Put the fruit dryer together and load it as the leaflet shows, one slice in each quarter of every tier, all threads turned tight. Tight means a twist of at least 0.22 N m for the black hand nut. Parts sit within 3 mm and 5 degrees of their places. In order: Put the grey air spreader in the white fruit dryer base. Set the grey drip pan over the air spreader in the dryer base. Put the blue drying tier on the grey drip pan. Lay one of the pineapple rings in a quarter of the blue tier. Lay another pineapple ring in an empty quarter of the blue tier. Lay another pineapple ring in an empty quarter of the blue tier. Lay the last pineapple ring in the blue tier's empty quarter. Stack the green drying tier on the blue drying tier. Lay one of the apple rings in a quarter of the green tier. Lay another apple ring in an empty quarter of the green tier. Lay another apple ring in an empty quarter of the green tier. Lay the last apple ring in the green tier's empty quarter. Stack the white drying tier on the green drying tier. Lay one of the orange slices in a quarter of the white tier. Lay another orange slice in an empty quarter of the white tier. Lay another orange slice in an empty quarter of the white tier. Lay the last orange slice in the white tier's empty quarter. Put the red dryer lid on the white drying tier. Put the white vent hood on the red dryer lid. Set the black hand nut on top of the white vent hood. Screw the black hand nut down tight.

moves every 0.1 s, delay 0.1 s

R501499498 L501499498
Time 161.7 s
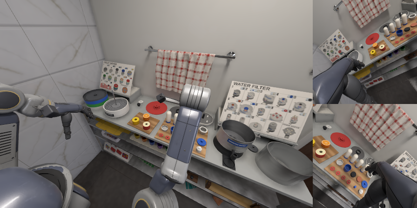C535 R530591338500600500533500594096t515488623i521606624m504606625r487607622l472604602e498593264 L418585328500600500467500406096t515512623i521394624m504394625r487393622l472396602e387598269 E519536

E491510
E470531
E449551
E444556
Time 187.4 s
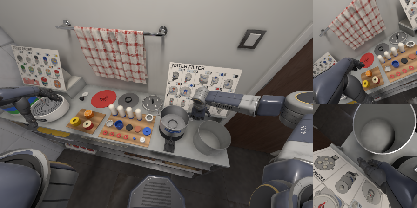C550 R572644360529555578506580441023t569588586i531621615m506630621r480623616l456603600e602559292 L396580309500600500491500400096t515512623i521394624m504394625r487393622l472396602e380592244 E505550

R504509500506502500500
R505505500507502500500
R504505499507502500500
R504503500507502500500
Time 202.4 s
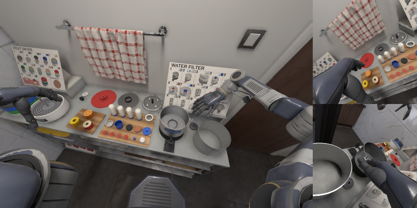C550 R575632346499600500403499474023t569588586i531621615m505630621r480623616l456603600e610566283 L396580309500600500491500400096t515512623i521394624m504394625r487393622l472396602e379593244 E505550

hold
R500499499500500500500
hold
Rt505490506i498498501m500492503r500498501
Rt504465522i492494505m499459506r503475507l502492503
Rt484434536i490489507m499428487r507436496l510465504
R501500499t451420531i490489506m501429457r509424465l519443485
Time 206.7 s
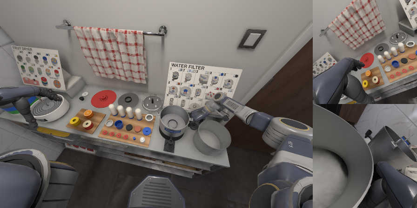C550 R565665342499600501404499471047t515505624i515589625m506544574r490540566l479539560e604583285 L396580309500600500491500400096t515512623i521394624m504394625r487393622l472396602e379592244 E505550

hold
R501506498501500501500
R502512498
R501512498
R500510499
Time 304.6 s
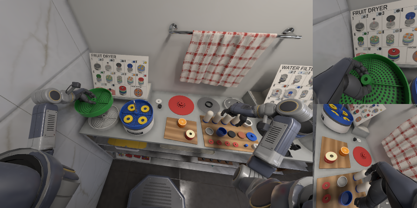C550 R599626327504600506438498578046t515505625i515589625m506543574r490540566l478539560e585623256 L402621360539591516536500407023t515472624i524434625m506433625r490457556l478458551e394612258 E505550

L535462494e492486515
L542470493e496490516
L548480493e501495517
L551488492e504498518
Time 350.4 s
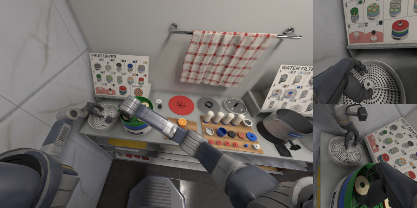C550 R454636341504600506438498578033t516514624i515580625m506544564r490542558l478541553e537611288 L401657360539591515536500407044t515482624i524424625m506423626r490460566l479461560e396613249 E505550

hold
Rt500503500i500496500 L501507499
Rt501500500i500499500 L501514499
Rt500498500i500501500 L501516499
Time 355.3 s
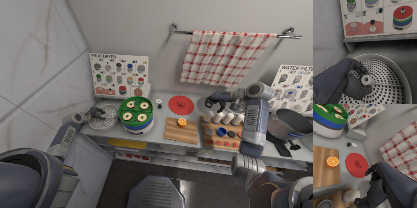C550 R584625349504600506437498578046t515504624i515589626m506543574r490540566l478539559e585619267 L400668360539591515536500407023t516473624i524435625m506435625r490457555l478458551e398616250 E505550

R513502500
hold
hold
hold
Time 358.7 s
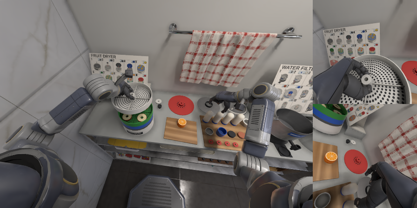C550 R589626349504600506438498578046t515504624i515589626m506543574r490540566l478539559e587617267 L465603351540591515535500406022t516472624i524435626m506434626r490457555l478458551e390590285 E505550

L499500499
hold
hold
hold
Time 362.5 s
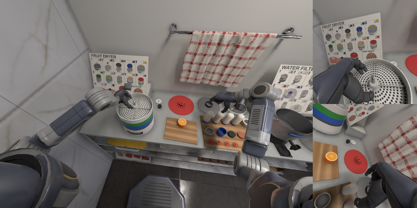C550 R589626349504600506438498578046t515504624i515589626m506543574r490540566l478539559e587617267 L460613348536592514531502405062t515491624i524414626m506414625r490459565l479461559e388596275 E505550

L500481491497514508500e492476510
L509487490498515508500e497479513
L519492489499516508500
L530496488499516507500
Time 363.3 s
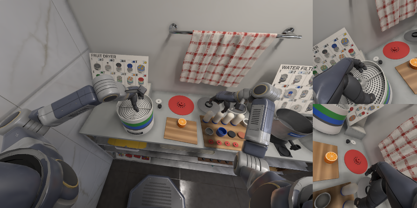C550 R589626349504600506438498578046t515504624i515589626m506543574r490540566l478539559e587617267 L478606338516599498484501401068t515495624i524411626m506411625r490460566l479461560e390579292 E505550

L547513491501515505500e532498531
L544517494502514504500e531501525
L540519498502513503500e530503520
L536522501502512503500e528505516
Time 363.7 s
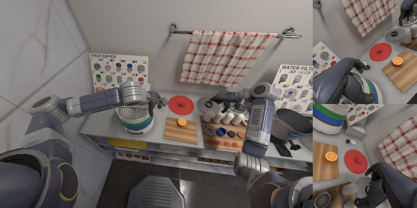C550 R589626349504600506438498578046t515504624i515589626m506543574r490540566l478539559e587617267 L498613335508600498462501408068t515495624i524411626m506411625r490460566l479461560e404578306 E505550

L533524503502511503500e526507513
L531526505502510502500e525508510
L530528507502510501500
L529528507502509501500
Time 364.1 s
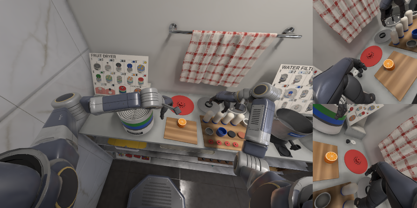C550 R589626349504600506438498578046t515504624i515589626m506543574r490540566l478539559e587617267 L513624337503600499447501415068t515495624i524411626m506411625r490460566l479461560e417580312 E505550

L529528508503509501500
L529529508503509502500
L529528508502509502500e527505505
L529528508502509501500e527504504
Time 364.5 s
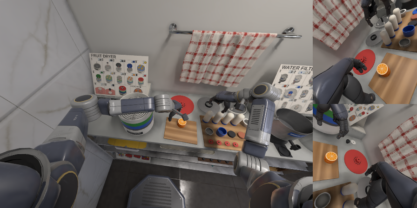C550 R589626349504600506438498578046t515504624i515589626m506543574r490540566l478539559e587617267 L526637341500600502435501424068t515495624i524411626m506411625r490460566l479461560e428584315 E505550

L528528508503509501500
L527528508503509501500
L524524507502508501500
L518518505501506501500
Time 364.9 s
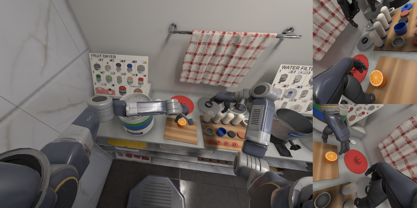C550 R589626349504600506438498578046t515504624i515589626m506543574r490540566l478539559e586617267 L539650345497600505425501434068t515495624i524411626m506411625r490460566l479461560e441587316 E505550

L511510503501503500500
L503504501501501499500
L499500500
hold
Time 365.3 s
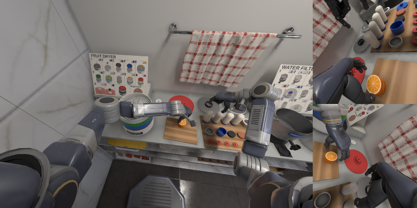C550 R589626349504600506438498578046t515504624i515589626m506543574r490540566l478539559e586617267 L543654346497600506422501437068t515495624i524411626m506411625r490460566l479461560e447588315 E505550

hold
hold
L499507496
L498515494e501507497
R499499499 L498517495e502506497
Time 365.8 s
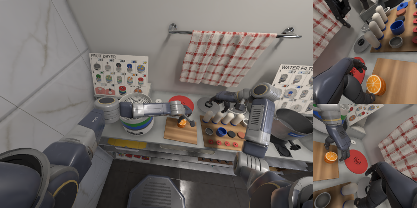C550 R589626349504600506438498578046t515504624i515589626m506543574r490540566l478539559e586617267 L543655346497600506422502437068t515495624i524411626m506411625r490460566l479461560e447589315 E505550

L498515498
L498508499
L499502499
hold
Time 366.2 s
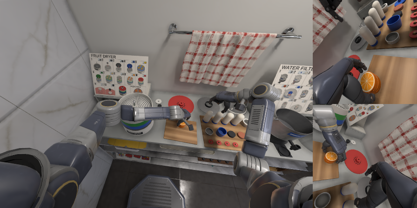C550 R589626349504600506438498578046t515504624i515589626m506543574r490540566l478539559e586617267 L543661345497600506422502437068t515495624i524411626m506411625r490460566l479461560e448592314 E505550

Lt500495500i500503500m500504500
Lt500494500i500511500m500510500
Lm500505500
Lt500495500i500504500m500505500
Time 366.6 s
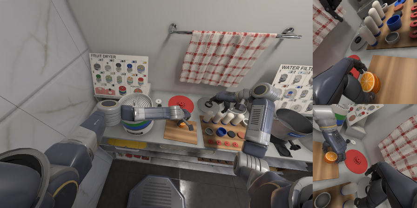C550 R589626349504600506438498578046t515504624i515589626m506543574r490540566l478539559e586617267 L543662345497600506422502437056t515490624i524420626m506418625r490460566l479461560e448592314 E505550

Li500502500m500503500
Lt500498500m500501500
Lt500495500i499506500m500502500r500500498l500500498
Li499505499r500500497l501500497
Lt500493499i499506499m500504499
Lt500492499r500500497l501499497
Lr500500497
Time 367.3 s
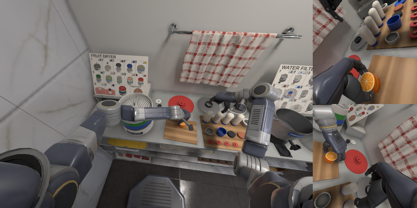C550 R589626349504600506438498578046t515504624i515589626m506543574r490540566l478539559e586617267 L543662345497600506422502437051t515488624i524422625m506421625r490460563l479461557e448592314 E505550

Ll500500498
Lt501493500r500500497l500500498
L499497499
L499487499
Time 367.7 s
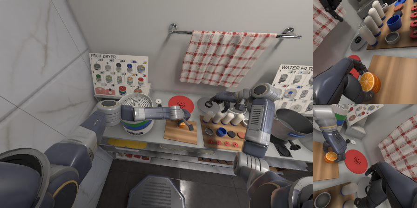C550 R589626349504600506438498578046t515504624i515589626m506543574r490540566l478539559e586617267 L543662345497600506422502437051t515487624i524422625m506421625r490460560l479460554e448592314 E505550

L498475499r500499499l500499499
L499462499e495482508
L499452499e496475510
L497447500r499499499l500499499e494472510
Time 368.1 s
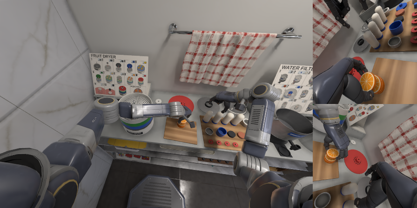C550 R589626349504600506438498578046t515504624i515589626m506543574r490540566l478539559e586617267 L543652345497600507422502437050t515487624i524422625m506421625r490459558l479459553e446587316 E505550

L492447501
L483450504
L473456508
L463466511e466484499
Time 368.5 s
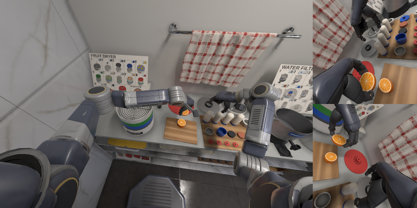C550 R589626349504600506438498578046t515504624i515589626m506543574r490540566l478539559e586617267 L539629346497600507422502437050t515487624i524422625m506421625r490458558l478458552e441576319 E505550

L455476513e460488495
L451485515e459494491
L449491516e458499487
L448494516e461499485
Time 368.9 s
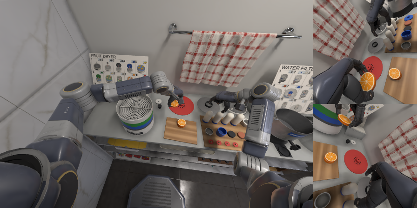C550 R589626349504600506438498578046t515504624i515589626m506543574r490540566l478539559e586617267 L521618352497600507422502437050t515487624i524422625m506421625r490458557l478458552e424571317 E505550

L449494516e463500483
L449494516e467500482
L449495515e468500480
L448495514
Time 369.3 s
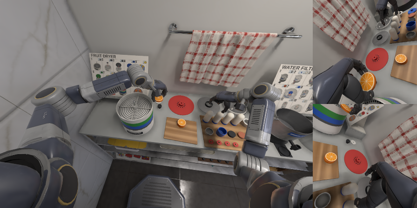C550 R589626349504600506438498578046t515504624i515589626m506543574r490540566l478539559e587617267 L499615360497600507422502437050t515487624i524422625m506421625r490458557l478458552e407571309 E505550

L447495512
L447496506
L447499501e475504474
L448502497e476504472
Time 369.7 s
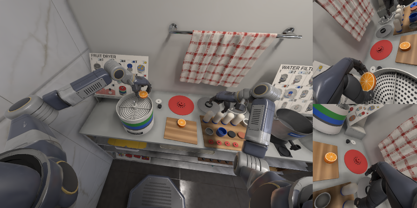C550 R589626349504600506438498578046t515504624i515589626m506543574r490540566l478539559e587617267 L476613365497600507422502437050t515487624i524422625m506421625r490458557l478458552e395573299 E505550

L452508494e481509473
L469522495e490515480
L487533498e498518489
L497530499e502515496
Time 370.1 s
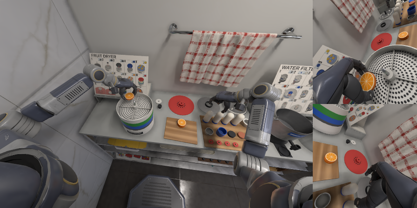C550 R589626349504600506438498578046t515504624i515589626m506543574r490540566l478539559e587617267 L457618364497600507422502437050t515487624i524422625m506421625r490458557l478458552e386577287 E505550

L500521499
L500510499
hold
hold
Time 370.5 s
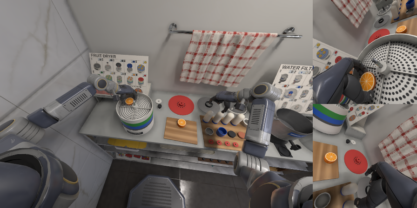C550 R589626349504600506438498578046t515504624i515589626m506543574r490540566l478539559e587617267 L455628364497600506422502437050t515487624i524422625m506421625r490458557l478458552e386582285 E505550

hold
Lt500495500i500503500m500502500r500499500
Lt500498500i500501500m500501500r500499500
Lt500501500i500499500m500499500r500501500
Lt500502500i500498500m500498500r500501500
Lt500503500i500497500m500496500
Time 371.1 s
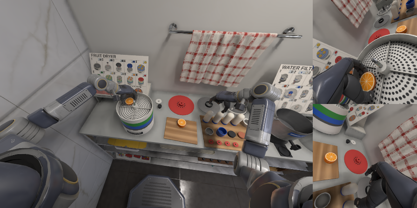C550 R589626349504600506438498578046t515504624i515589626m506543574r490540566l478539559e587617267 L455628364497600506422502437052t515488625i524421625m506421625r490458558l478458552e387582285 E505550

Lt500504500i500496500m500495500
Lt500506500i500492500m500493500r500500502l500500502
Li500493500m500494500r500499504l501502505
Li500495500r500501506
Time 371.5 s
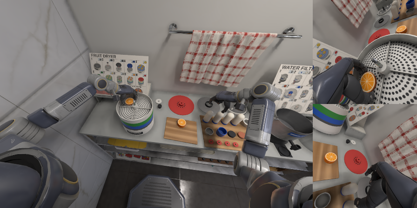C550 R589626349504600506438498578046t515504624i515589626m506543574r490540566l478539559e587617267 L455628364497600506422502437062t515492625i524416625m506415625r490459558l478459552e387582285 E505550

Lr500500504l500501502
L500498499l500500502
L500489499r500500502l500500502
L502477499l501501503
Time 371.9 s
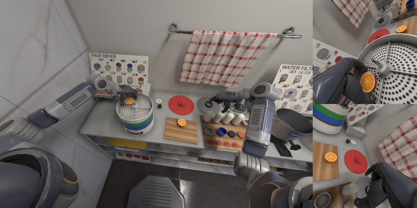C550 R589626349504600506438498578046t515504624i515589626m506543574r490540566l478539559e587617267 L455627364497600506422502437069t515495625i524411625m506412625r490459563l478460557e387582285 E505550

L511468500l500500501
L522465501r500501501l500500501e507479519
L535476502e515482526
L547491503r500500501e522488530
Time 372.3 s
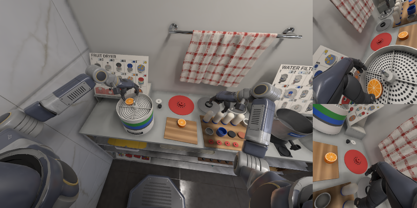C550 R589626349504600506438498578046t515504624i515589626m506543574r490540566l478539559e587617267 L460615364497600507422502437069t515495625i524411625m506412625r490460565l478461559e388576290 E505550

L552499500e526493530
L552501495e527496527
L551502490e527497524
L550504486e528498522
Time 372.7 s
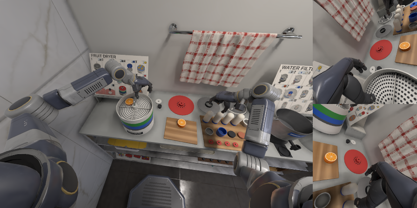C550 R589626349504600506438498578046t515504624i515589626m506543574r490540566l478539559e587617267 L482614364497600506422501437069t515495625i524411625m506412625r490460566l478461560e398572302 E505550

L549505483e531500521
L549504482e533499520
L548505482e536499519
L548505483e538500517
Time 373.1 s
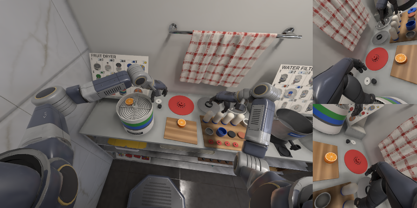C550 R589626349504600506438498578046t515504624i515589626m506543574r490540566l478539559e587617267 L504616358497600506422501437069t515495625i524411625m506412625r490460566l478461560e411571312 E505550

L548505483e540501515
L548507483e541503512
L546514483e541506509
L542522484e539510505
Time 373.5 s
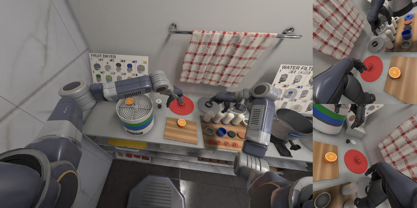C550 R589626349504600506438498578046t515504624i515589626m506543574r490540566l478539559e586617267 L526618351497600506422501437069t515495625i524411625m506412625r490460566l478461560e429571318 E505550

L532529488e531514501
L523534491e523517498
L513538494e515520496
L506541496e509522494
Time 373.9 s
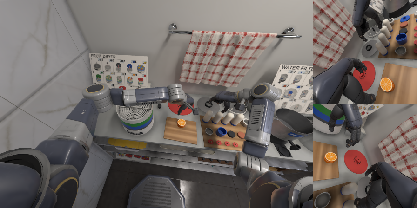C550 R589626349504600506438498578046t515504624i515589626m506543574r490540566l478539559e586617267 L542633345497600506422501437069t515495625i524411625m506412625r490460566l478461560e444579319 E505550

L502542498e506522493
L500540498e505520493
L499532499e503516494
L499523499
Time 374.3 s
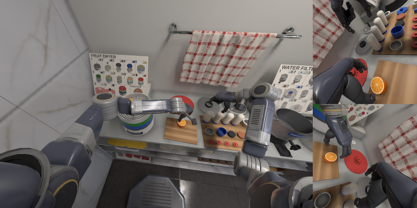C550 R589626349504600506438498578046t515504624i515589626m506543574r490540566l478539559e586617267 L543649345497600506422501437069t515495625i524411625m506412625r490460566l478461560e446585317 E505550

L498512499
hold
hold
hold
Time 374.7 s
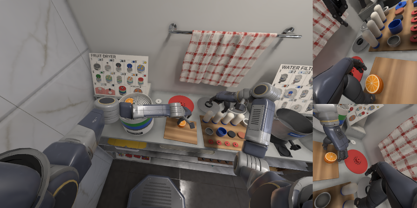C550 R589626349504600506438498578046t515504624i515589626m506543574r490540566l478539559e586617267 L543656345497600506422502437069t515495625i524411625m506412625r490460566l478461560e447589315 E505550

hold
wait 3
L498507500
L498515500
L498518499
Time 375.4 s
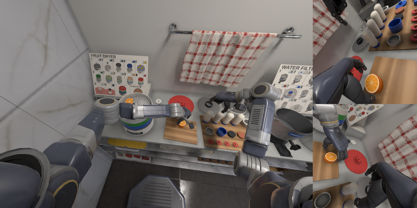C550 R589626349504600506438498578046t515504624i515589626m506543574r490540566l478539559e586617267 L543658345497600506422502437069t515495625i524411625m506412625r490460566l478461560e447589315 E505550

L499515499
L499508499
hold
hold
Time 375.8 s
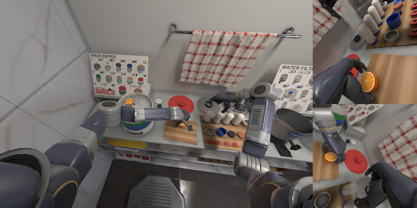C550 R589626349504600506438498578046t515504624i515589626m506543574r490540566l478539559e586617267 L543664345497600506422502437069t515495625i524411625m506412625r490460566l478461560e448593313 E505550

Lt500496500i500504500m500504501
Lt500489500i500510500m500505501
Li500505500m500505500
Lt500496500i500505500m500505500
Lt500502500i500501500m500505500
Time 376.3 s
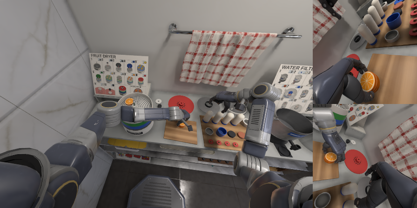C550 R589626349504600506438498578046t515504624i515589626m506543574r490540566l478539559e586617267 L543664345497600506422502437055t515488625i524418626m506416626r490460566l478461560e448593313 E505550

Lt500499500i500502500m500501500
Lt500493499i500503499m500501499r500500497l501500498
Lt500491499
Li500504499m500503499r500500497l501500497
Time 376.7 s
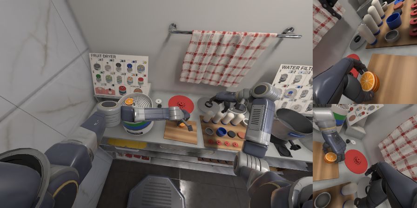C550 R589626349504600506438498578046t515504624i515589626m506543574r490540566l478539559e586617267 L543663345497600506422502437053t515487624i524419625m506419625r490460565l479461559e448593313 E505550

Li499505500m500505500r500500497
Lt501494500r500500497l500500498
Lr500500497l500500498
Lr500500497l500500498
L499497499
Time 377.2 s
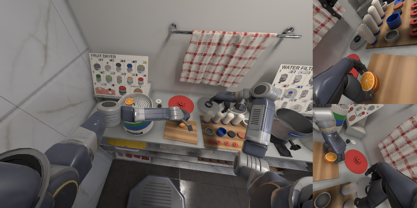C550 R589626349504600506438498578046t515504624i515589626m506543574r490540566l478539559e586617267 L543663345497600506422502437051t515486624i523420625m506420625r490460561l479461555e448593313 E505550

L499489499t500493499m500502499r500499498l500499498
L499478499e497487506
L499465499e496480509
L499456499i500504500r500499499l500499499e495478509
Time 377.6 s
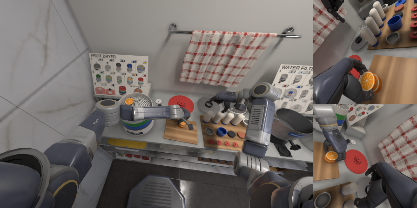C550 R589626349504600506438498578046t515504624i515589626m506543574r490540566l478539559e586617267 L543659345497600507422502437051t515486624i523420625m506420625r490459558l478460553e447590315 E505550

L498451499e494478508
L496450499e494476508
L491450498e490476507
L483453497e485477505
